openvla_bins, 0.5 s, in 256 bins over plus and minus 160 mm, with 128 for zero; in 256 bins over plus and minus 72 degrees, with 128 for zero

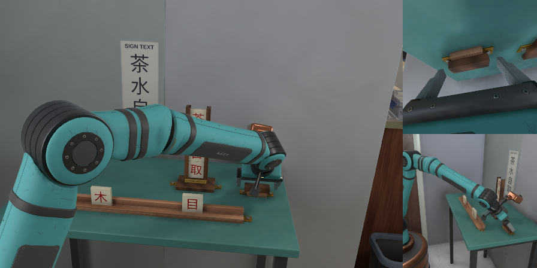R 175 156 1219, 2 51 86, -100 -7 7, 105. Camera 612, 4 -93 -36

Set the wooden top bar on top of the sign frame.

128 131 130 128 128 128 243
